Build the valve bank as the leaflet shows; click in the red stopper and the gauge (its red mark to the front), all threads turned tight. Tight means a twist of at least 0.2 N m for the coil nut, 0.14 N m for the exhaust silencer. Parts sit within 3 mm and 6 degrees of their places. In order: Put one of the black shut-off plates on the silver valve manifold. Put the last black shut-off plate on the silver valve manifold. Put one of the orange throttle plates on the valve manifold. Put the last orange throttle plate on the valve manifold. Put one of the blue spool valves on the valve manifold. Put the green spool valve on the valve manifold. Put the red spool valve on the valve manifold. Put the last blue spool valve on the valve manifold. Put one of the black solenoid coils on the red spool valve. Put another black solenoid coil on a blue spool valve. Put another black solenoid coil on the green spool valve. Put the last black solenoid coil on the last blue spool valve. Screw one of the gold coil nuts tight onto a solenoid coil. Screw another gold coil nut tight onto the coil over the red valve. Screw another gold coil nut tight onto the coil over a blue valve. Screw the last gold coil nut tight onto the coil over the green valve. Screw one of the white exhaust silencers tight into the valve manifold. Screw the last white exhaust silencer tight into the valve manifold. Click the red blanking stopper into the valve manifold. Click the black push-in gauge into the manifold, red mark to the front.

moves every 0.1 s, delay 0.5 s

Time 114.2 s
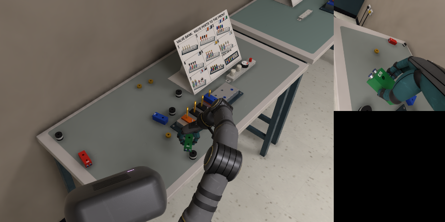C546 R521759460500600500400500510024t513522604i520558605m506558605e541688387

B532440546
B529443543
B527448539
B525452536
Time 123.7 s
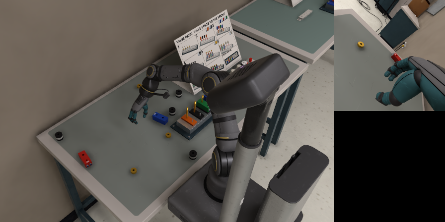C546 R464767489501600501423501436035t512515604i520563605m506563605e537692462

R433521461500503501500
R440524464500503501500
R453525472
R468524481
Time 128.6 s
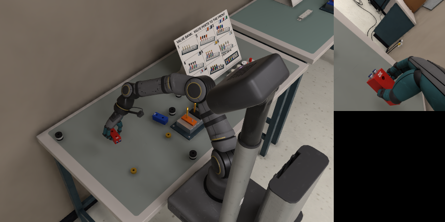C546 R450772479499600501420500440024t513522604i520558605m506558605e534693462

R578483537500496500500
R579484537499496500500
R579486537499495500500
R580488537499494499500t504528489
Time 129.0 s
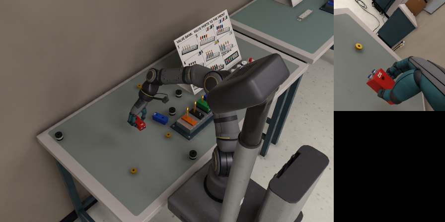C546 R475766491499600500422500437024t512522604i521558605m506558605e548688460

R578490536500494499500
R572496532500494499500
R562502528500495499500
R544509519500496499500
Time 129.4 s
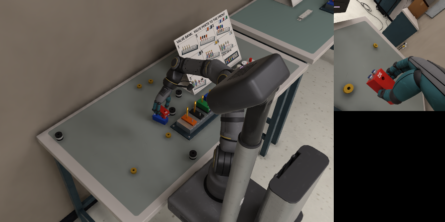C546 R500760503499600500424499434024t512522604i521558605m507558605e557687460

R527513513500497499500
R512511506
hold
Rt505529489
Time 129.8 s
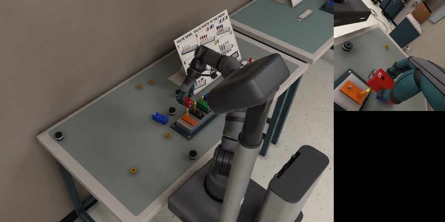C546 R525757515499600500429499430024t512521604i521558605m507558605e564692463

R500500500500500500500
hold
hold
hold
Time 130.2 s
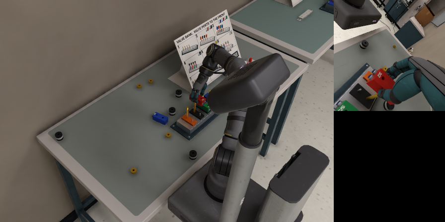C546 R534761519500600500431500427024t512521604i521558605m507558605e565695466

hold
R499500500
hold
hold
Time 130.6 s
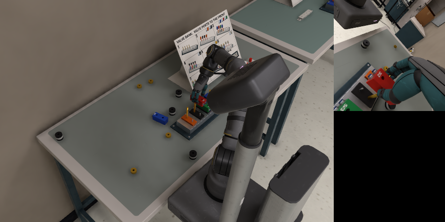C546 R534761519500600500431500427024t514521604i521558605m506558605e565695466

hold
R499501500501499499500
R499503500
R499505500
R499506500
R500506500
R500504500
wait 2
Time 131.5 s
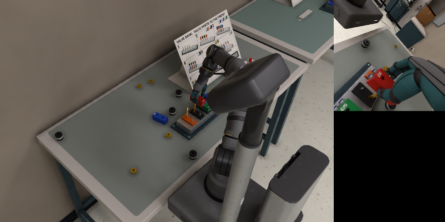C546 R534762519501600501432501427024t514521604i521558605m506558605e565695466

hold
R499507500
R499515500
R499526500
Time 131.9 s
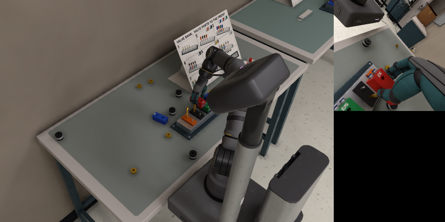C546 R534764519501600501432501427024t514521604i521558605m506558605e565696467

R500531500
R500531500
R500526500
R500520500
R500515499
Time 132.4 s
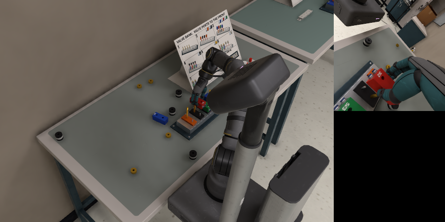C546 R534767519501600501432501427024t514521604i521558605m506558605e566697468

R500510500
hold
hold
hold
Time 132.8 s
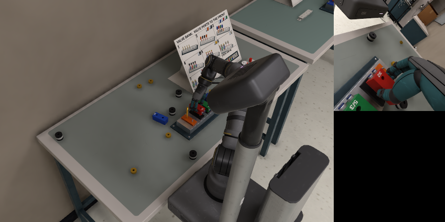C546 R534777519501600501432501427024t514521604i521558605m506558605e566701470

Rt501516495i498492498m499493498
R500499500t500499500i500499500m500499500
Ri500501500m500501500
Rt500499500i500502500m500502500
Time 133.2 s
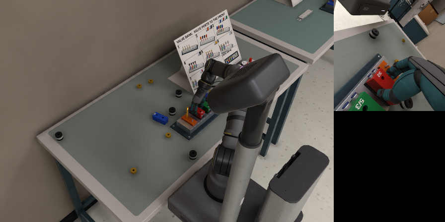C546 R534780519501600501432501427024t514521604i521558605m506558605e566701471

Rt500499500i500502500m500502500
Rt500498500i500503500m500503500
Rt500495500i500504500m500504500
Rt500497500i500502500m499503500
R499494500m499501500
R499484500
